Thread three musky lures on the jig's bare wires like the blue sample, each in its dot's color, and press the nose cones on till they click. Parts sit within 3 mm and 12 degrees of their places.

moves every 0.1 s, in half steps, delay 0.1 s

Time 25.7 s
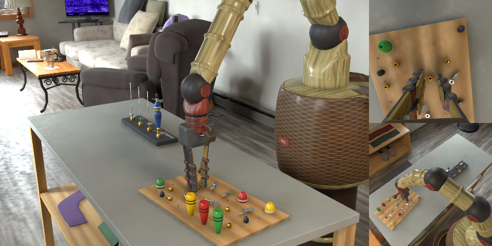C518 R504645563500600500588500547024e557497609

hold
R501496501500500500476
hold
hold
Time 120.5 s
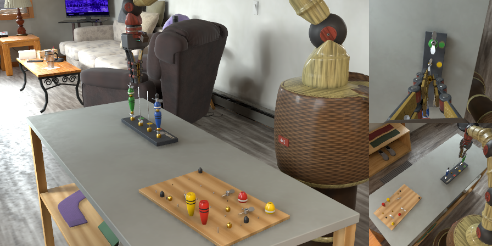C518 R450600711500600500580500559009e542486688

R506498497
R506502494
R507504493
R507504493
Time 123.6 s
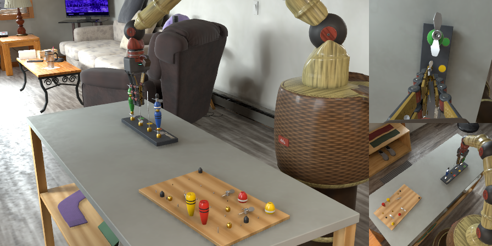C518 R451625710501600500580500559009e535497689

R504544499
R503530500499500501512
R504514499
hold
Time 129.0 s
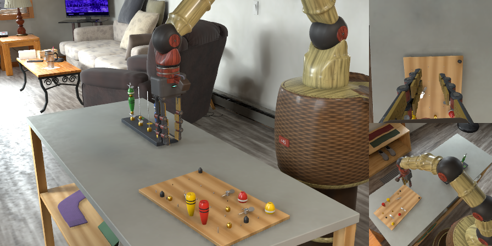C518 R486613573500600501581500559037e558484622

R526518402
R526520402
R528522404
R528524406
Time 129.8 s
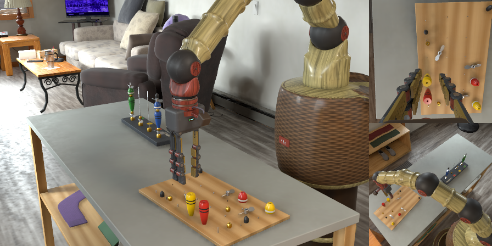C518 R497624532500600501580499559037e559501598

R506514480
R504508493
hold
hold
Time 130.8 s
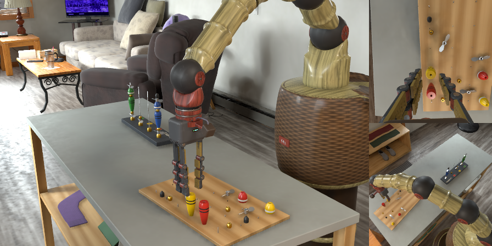C518 R499628526500600500580500559037e560506595

hold
hold
R501508504
R501522504
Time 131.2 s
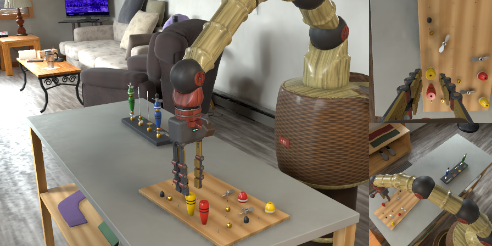C518 R498628526500600500581500559037e559505595

R501532504
R500530503
R503526506
R503516506
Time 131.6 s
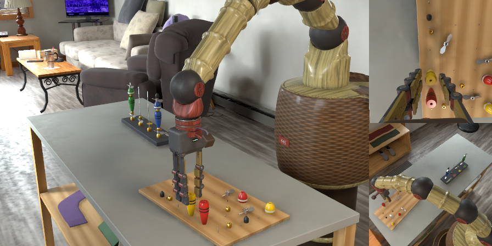C518 R498635526500600500581500559037e558509594

R503504503
hold
R501496501500500500462
hold
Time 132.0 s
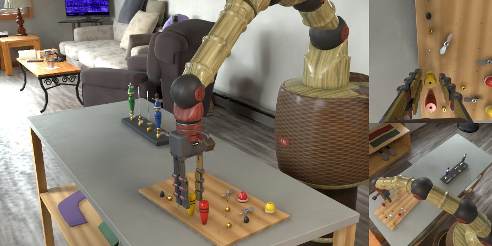C518 R499637527500600500580500559037e558511593

hold
R501496504
hold
hold
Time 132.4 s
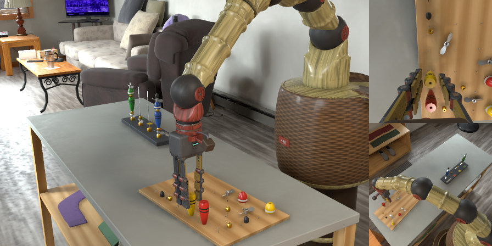C518 R499637527500600500581500559033e558511593

hold
hold
hold
hold
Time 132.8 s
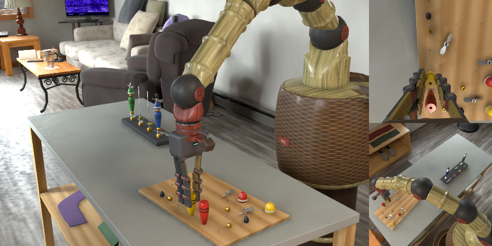C518 R499637527500600500581500559022e558511593

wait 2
R503474503
R501452504
R497440517
R492444537
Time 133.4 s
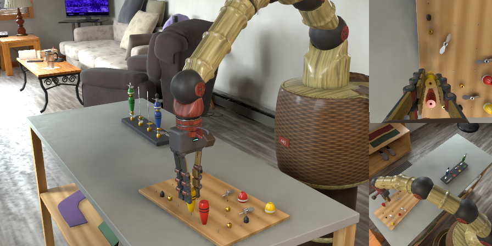C518 R499632527500600500580500559022e559508594

R483450562
R479454584
R477460598
R475462599
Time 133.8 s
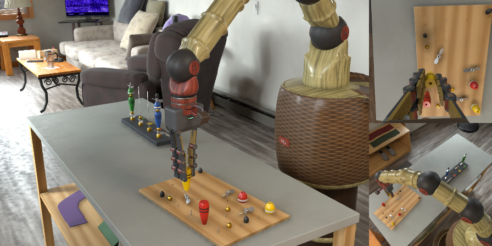C518 R495622539500600499580500559022e559497603

R475468599
R475470599
R474470601
R475470602
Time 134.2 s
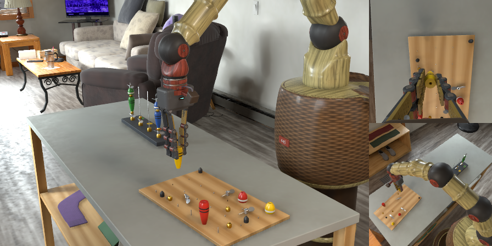C518 R490616560500600499581501559022e558487615

R475472602
R475472602
R475474602
R474474601
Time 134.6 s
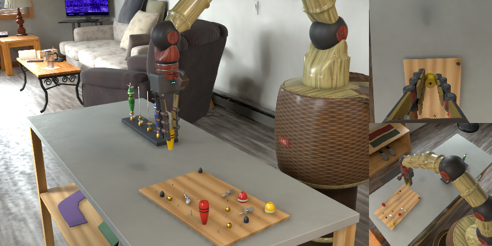C518 R484610582500600499581500559022e558481627

R472474602
R474474603
R477476603
R475476602
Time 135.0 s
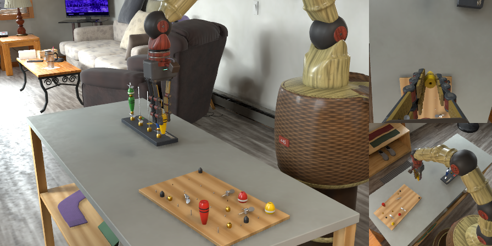C518 R478605603500600499580500559022e557476638

R475476602
R472476602
R472476602
R475478602
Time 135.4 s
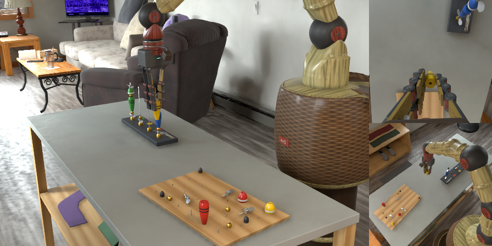C518 R472601625500600499581500559022e557473649

R475478602
R477478601
R477478601
R474480601
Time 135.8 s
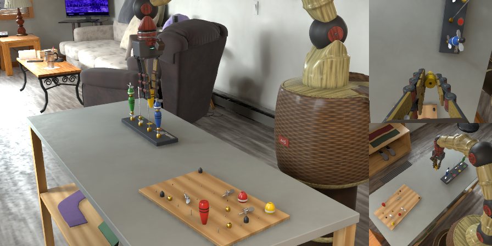C518 R467596647500600499580500559022e555472659

R474480601
R477480601
R477478601
R477482601
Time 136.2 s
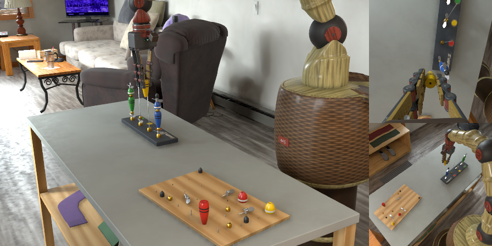C518 R461593669500600499581500559022e553473669

R475482599
R477484598
R477486595
R479492589
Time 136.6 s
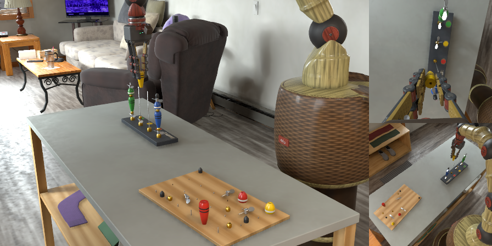C518 R455589691500600499581500559022e549477678

R482496575
R486500559
R493506538
R499508521
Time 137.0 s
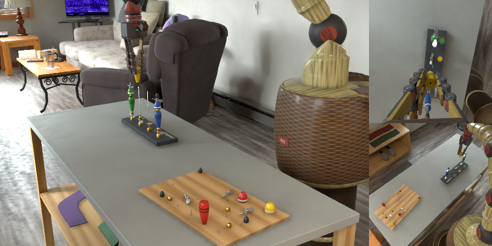C518 R450589708500600500581500559022e545481686

hold
hold
hold
R503496500
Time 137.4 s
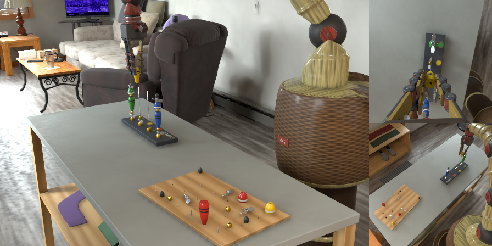C518 R449591711500600500580500559022e544483688

hold
R503498497
hold
hold
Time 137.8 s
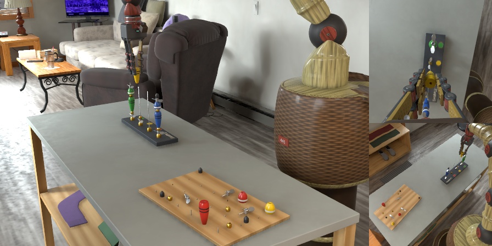C518 R449591711500600500581500559022e544483688

R504494499
hold
R504496499
R506500497
R506504494
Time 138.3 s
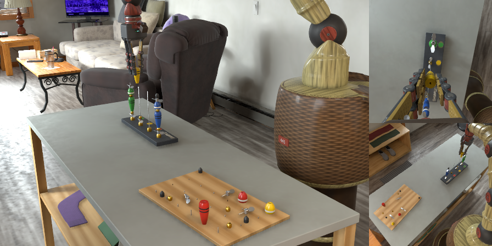C518 R450591711500600500581500559022e544483687

R507506493
R507506493
R506506497
R504506499
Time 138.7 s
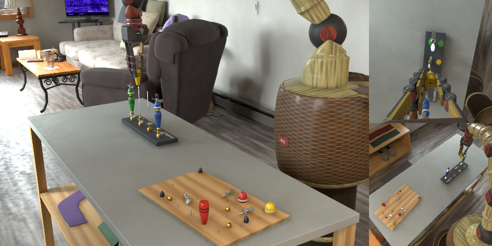C518 R450593710500600500581500559022e545483687

R504508499
R504508499
R503504500
R503500500
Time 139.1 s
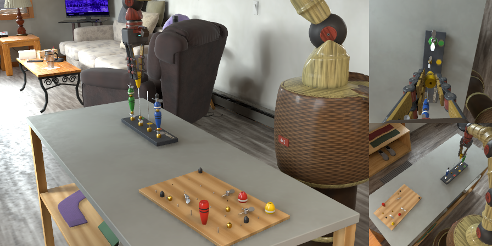C518 R451595710500600500581500559022e544484687

hold
hold
R503516500
R503536500
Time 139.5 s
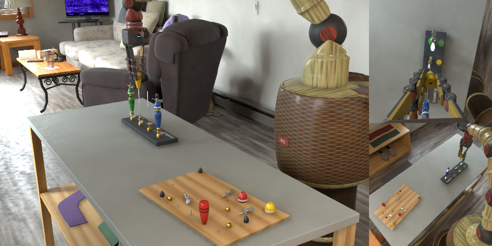C518 R451596710500600500580500559022e544484687

R503554497
R501560499
R504564499
R504564499
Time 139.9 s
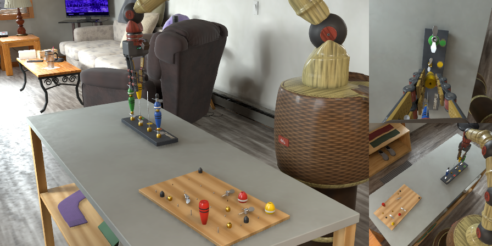C518 R450608710500600500581500559022e541489688

R504560499
R503552500
R504540499
R504526499499498501512
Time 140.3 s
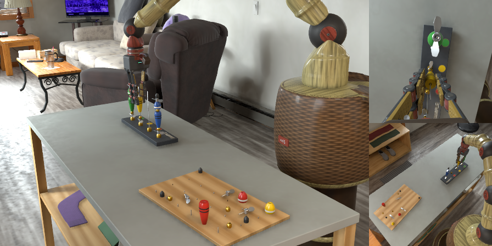C518 R450622710501600500581499559022e537495689

R503510500
R503500500501500501500
hold
hold
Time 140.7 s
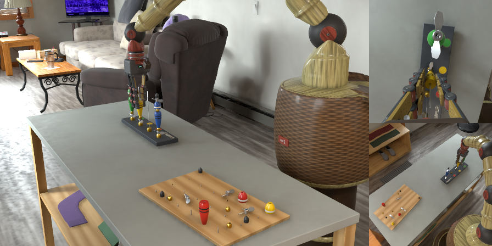C518 R450625710500600500580500560025e536497689

hold
hold
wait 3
R503494497
hold
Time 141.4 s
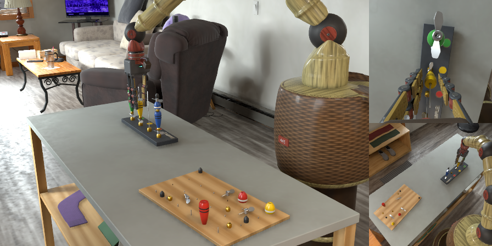C518 R450625710500600500580500560034e536497689

R504496499
hold
hold
R501472499
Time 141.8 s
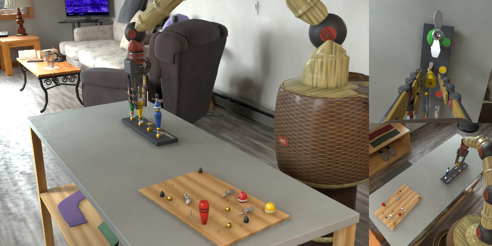C518 R451625710500600500580500560034e536497689

R501446499
R501418499
R506406497500500500490
R506406494
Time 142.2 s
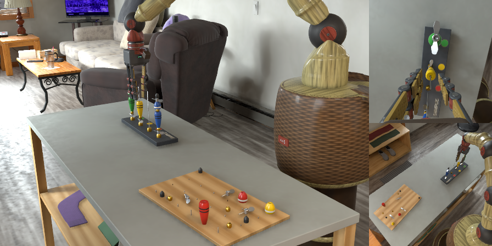C518 R450612710499600500580500560034e539492688

R506422486
R508444458499496499500
R516466426499494499500
R522484404501494499500
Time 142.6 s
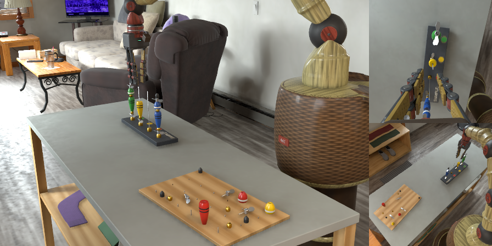C518 R452598704500600500579501561025e544483685

R525496395500494500500
R525504395500494500500
R525508398500494500500
R526512397499494499500
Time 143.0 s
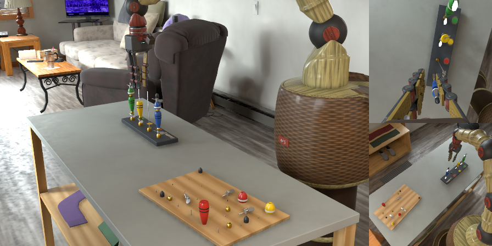C518 R457598681500600501576500565024e548478675

R525516395497494500500
R525516395499494501500
R525518395500494500500
R525518395499494499500
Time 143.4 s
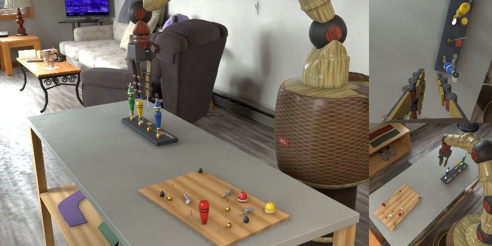C518 R461602659499600501573500568024e550477665

R523520397497492500500
R525522398499492501500
R525522398500494500500
R525522398499494499500
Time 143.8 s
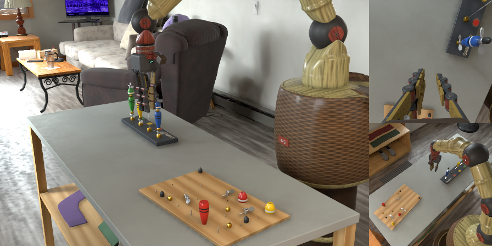C518 R466608636500600501570500572024e551478654

R522524398497494500500
R523524399497494500500
R523522399499494501500
R523524399499494501500
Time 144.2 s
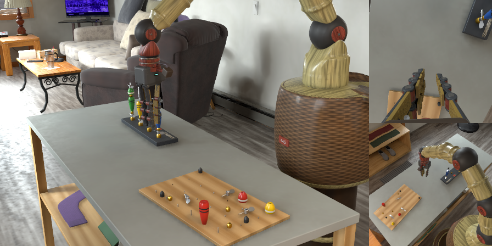C518 R471613614500600501566499575024e550481643

R523526399497494500500
R522524401497494500500
R523526402499494501500
R522526401499492501500
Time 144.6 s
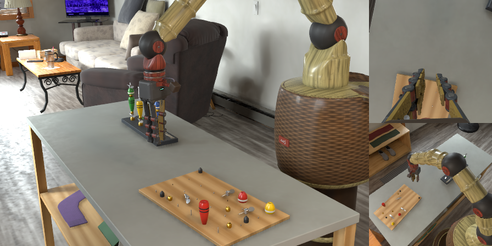C518 R475620592500600501563500578024e550487631

R523526402499492499500
R522528404497494500500
R522530404497494500500
R522530407497494500500
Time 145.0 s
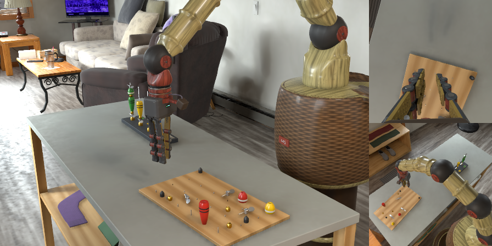C518 R480627569500600501559499581024e550494619

R521530414499494501500
R516528429499496501500
R514526446497496500500
R508520466
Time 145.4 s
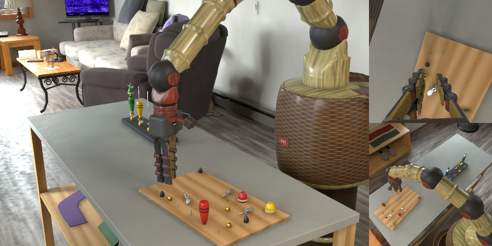C518 R484634551500600501556499583024e551503607

R506514483
R503506494
hold
hold
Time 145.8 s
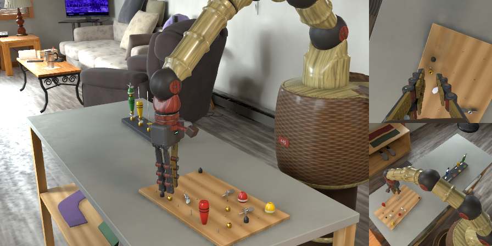C518 R485637547500600500555500584024e550508604

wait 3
R500496506
hold
R500496506
hold
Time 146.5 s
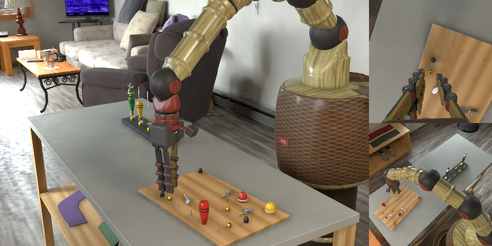C518 R485637548500600500555500584024e550508604

hold
hold
R501516504
R501536504
